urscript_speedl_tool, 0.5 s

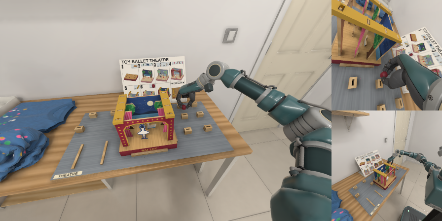R 95 374 488, -3 100 2, -93 -4 35, 14, tips 15 33 124, 23 63 125, 6 60 125, -10 43 56, -22 42 51. Base. Head -17 40. Camera 500, 0 64 77, 100 0 0

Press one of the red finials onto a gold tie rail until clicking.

speedl(in_tool([0.171, -0.013, -0.148, 0.00, 0.00, 0.00]), a=5)
rq_move(255)
set_thumb([0.000, 0.000, 0.000])
set_index([0.000, 0.000, 0.000])
set_middle([0.000, 0.000, 0.000])
set_ring([0.000, 0.000, 0.000])
set_little([0.000, 0.000, 0.000])
set_base([0.000, 0.000, 0.000])
set_head([0.00, 0.00])
